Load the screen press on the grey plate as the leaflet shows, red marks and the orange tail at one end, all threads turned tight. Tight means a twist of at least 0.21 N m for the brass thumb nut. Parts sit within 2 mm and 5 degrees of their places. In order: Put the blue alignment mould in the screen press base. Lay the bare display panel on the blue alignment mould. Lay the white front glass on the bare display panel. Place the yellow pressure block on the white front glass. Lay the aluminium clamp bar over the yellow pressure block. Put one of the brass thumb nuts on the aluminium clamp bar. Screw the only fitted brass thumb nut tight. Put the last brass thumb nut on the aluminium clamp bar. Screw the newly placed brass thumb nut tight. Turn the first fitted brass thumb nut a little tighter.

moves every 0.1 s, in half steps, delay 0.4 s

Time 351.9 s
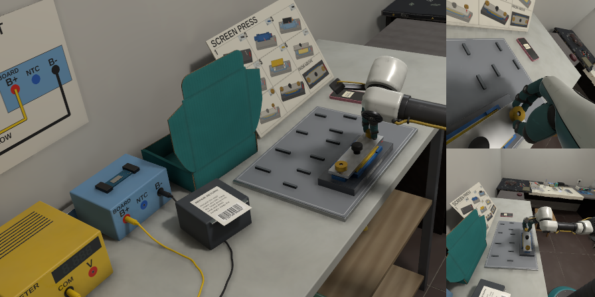C532 R569674533500600501517499599017t509531623i526563626m506564625r490541556l478541551e625634453

R502496497498526499500t515531487
R500496497501524498500
hold
R501496496500504500500
Rt518531487
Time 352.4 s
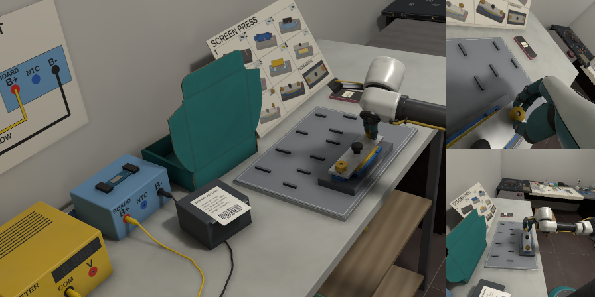C532 R569674533500600500523500597018t510531623i524563626m506564625r490543556l478541551e623634453

hold
Rt518536483i496479492m499481491
Rt519537482i496478491m499480491
R500496497500510500500
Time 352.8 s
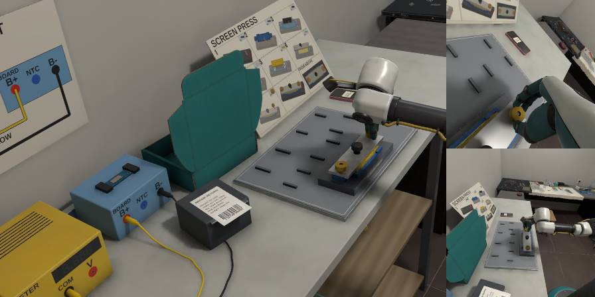C532 R569674533500600501529499596017t509531623i524563626m506564625r490543556l478541551e621634453

R501496496500522500500
R500496497500526500500t519538481m501482491
R497496498i496476490m502486493
hold
hold
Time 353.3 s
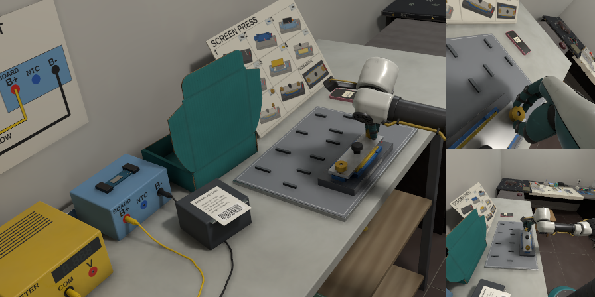C532 R569674533500600501530499595017t509531623i524563626m504563625r490543556l478541551e621634453

hold
Rt514529489i496480493m500489495
Rt506510497i499493498m500496498
Rt500499500i500501500m500501500
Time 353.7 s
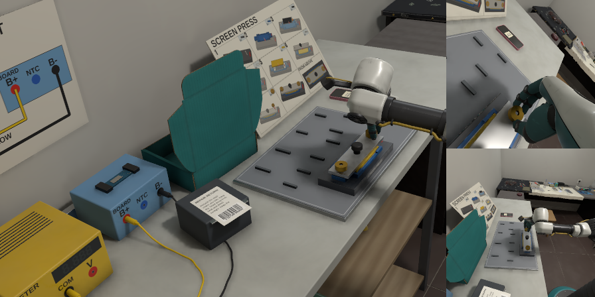C532 R570674532501600501540499592016t510532623i524565626m506560625r490543556l478541551e618634453

Rt500497500i500503500m500503500
Rt501495500i499505500m500504500
Rt504487500i500511499m500513500r500498504l500500503
Rt505488501i499511499m501514500r500499504l500499503
Rt504493501i499504500m501512500r500498507l501498506
Rt502499500i499499500m501502500l500499504
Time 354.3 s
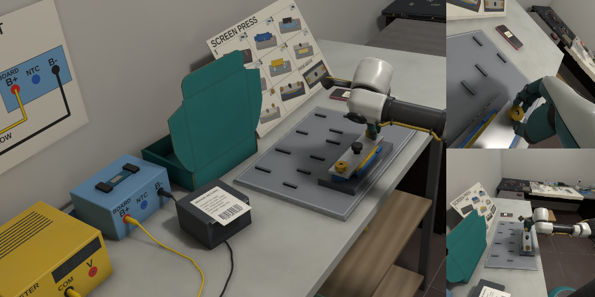C532 R570674532501600500541499591023t510528623i525568626m506564625r490543556l478541551e617634453

Rm500498500r500500504l500500503
Rt500501500i500498500r500500502l500500502
Rr500500502
Rm500499500
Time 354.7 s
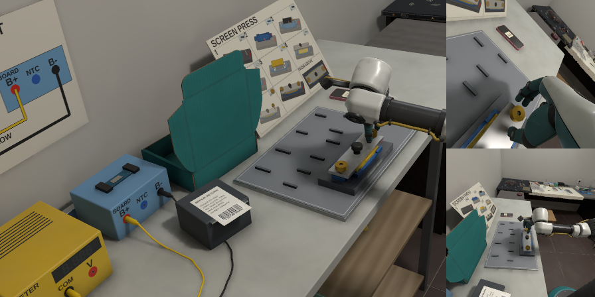C532 R569674532500600500541499591045t514518624i524577626m506578625r490541561l478540556e617634453

Rr500500502l501500501
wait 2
R498496499t500505500i500494500m500496500l500499501
hold
Ri500494500m500496500
R498498499500506500500t500504500i500494500m500496500
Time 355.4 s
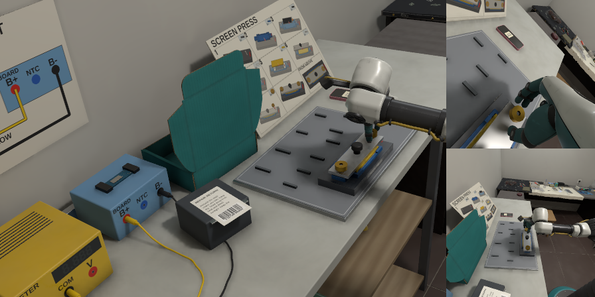C532 R569674532500600501541499591040t515519624i524574626m506574625r490541566l479540559e617634453

R498498499500528500500t500504500i500494500m500496500
R498496499500548500500t500504500i500494500m500496500
R500496497500540500500t500504500i500499499m500496500
R501496496500518500500t500504500m500501500
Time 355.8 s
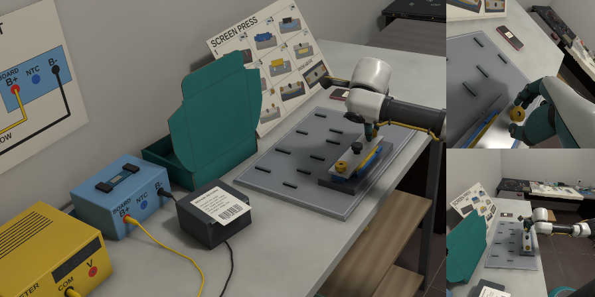C532 R569674533500600501542499591029t515524624i524567626m506569625r490541566l478539560e616634453

Rt501500500i499497499m500499500
Rt502513496i498490498m500492497r500500498l501501499
Rt503527490i497482495m499484494r500500497l501500497
R500496497500512500500t504537483i496477491m499480491
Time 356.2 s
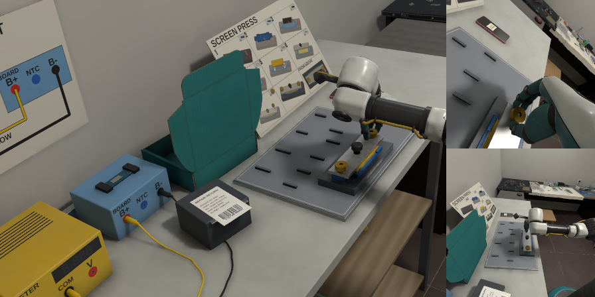C532 R569674533500600500562499579023t515527624i524564626m506567626r490541566l478539560e609632454

R500496497500536500500m499482492r500500497l501500497
R501496496500542500500r500500497
Rt508536484m499481492l501501497
Rm499480491r500500497
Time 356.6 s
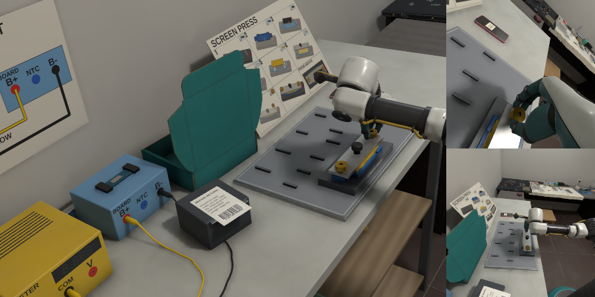C532 R569674533500600500562500578020t515530624i524563626m506566625r490541564l479539558e609632454

R505496494500502500500
Rt512536483i497480492r500501497l500500498
hold
R505496494498504499500
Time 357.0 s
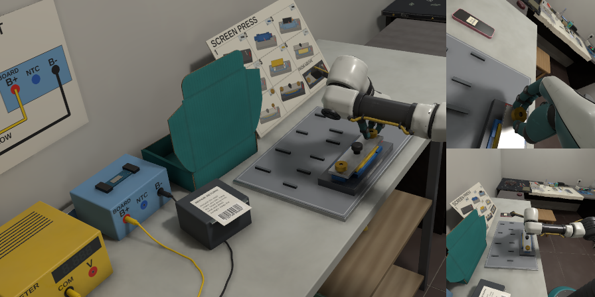C532 R568674533500600501576499565018t510531623i524561625m506566625r490540561l479540555e603629455

R504496495500516500500r500501498l500501499
R502496497500526500500
R502496497500522500500
Rt514536483i494480492r499501499l500501499
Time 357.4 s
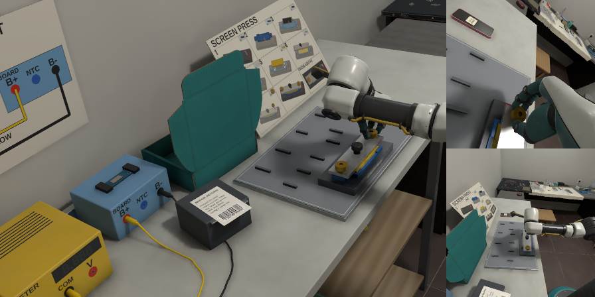C532 R568674533500600501577499564017t511531624i526561625m505566625r490541558l479540553e603629455

hold
hold
Rt509519494i497490496m500490496
Rt500501500i501500500m500499500r501500500
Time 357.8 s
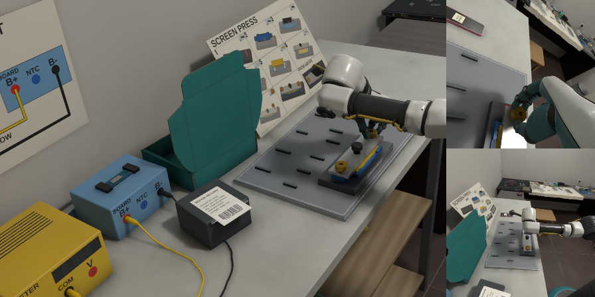C532 R568674533500600501584499555017t509531623i526560625m506566625r490542557l478541552e600627457

Rt500498500i501502500m500502500l500499501
Rt500496500i500504500m500504500
Rt502490500i501512500m500510500r500499502l501499502
Rt504486500i499516499m500512500r500497503l501498503
Rt505491500i498512499m501505500r500498506l501499505
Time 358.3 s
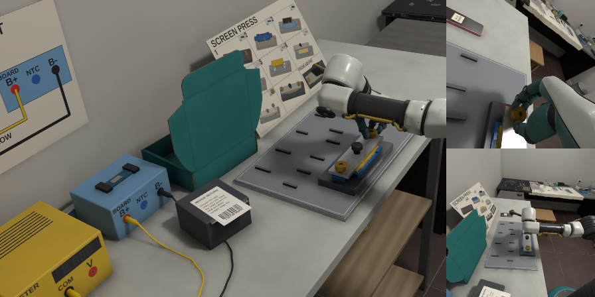C532 R568674533500600501584499554020t508529624i526562626m506567626r490543556l478542551e600627457

Ri497504500r500499504
Rt502501501l500500502
Rt501501501r500500502l500500502
R501494498
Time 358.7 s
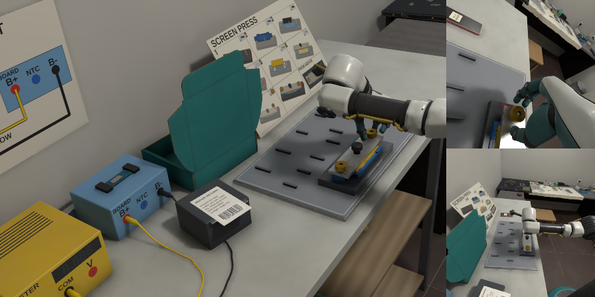C532 R569674533500600501584499554046t512517624i526577625m506578625r491540560l479539555e600626457

R501490498t501500500r500500502l500500502
R501480498r500500502l500500502
R502466497500498500500
R502452497500492500500r499500502
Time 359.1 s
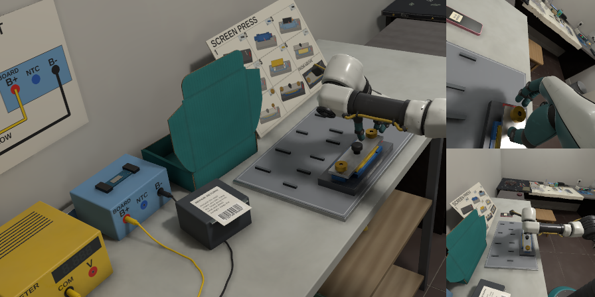C532 R569674533500600501584499554044t514517625i524577626m506576625r491540563l479539558e599626457

R501438496500484500500
R501428496500476500500
R502424497500472500500
R501422498500468500500
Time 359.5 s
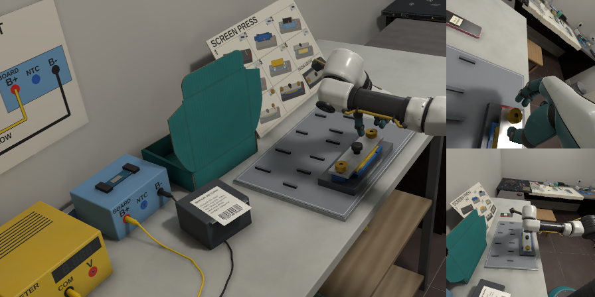C532 R569669533500600501583500556044t515517624i524577626m506576625r490540565l478539560e601627457

R500420497500466500500
R500428497500470500500
R501444496500476500500
R501462498500484500500
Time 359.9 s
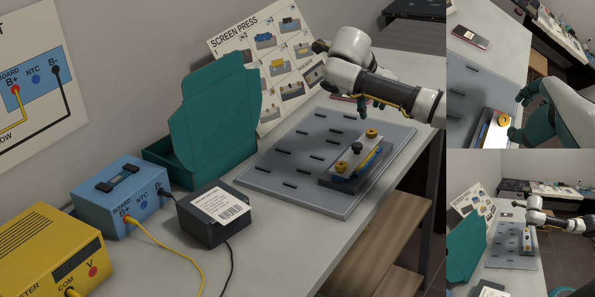C532 R569657533500600501574500568044t515517624i524577626m506576625r490540566l478539560e604627458

hold
R500492497
hold
hold
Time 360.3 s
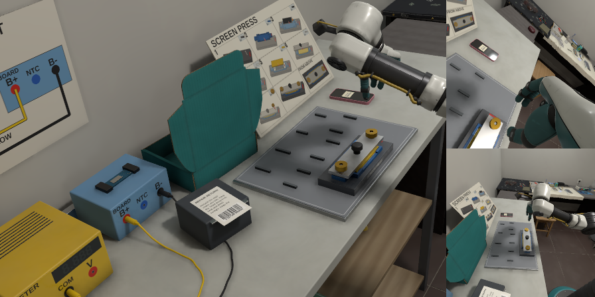C532 R569644533500600501559500581044t515517624i524577626m506576625r490540566l478539560e608627461

hold
hold
hold
hold
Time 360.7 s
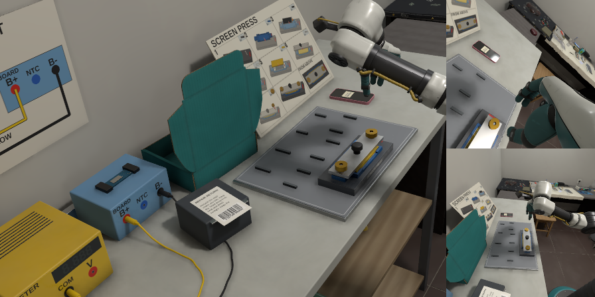C532 R568643533500600500558500582044t515517624i524577626m506576625r490540566l478539560e609626462

hold
hold
hold
hold
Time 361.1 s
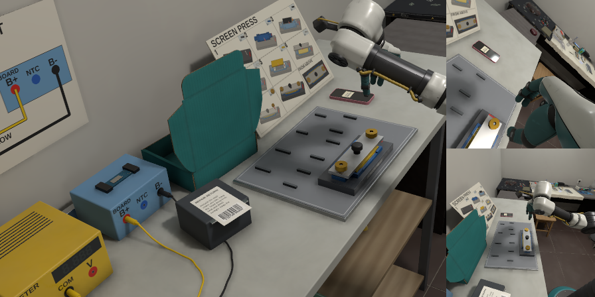C532 R568643533500600500558500582044t515517624i524577626m506576625r490540566l478539560e609626462

done
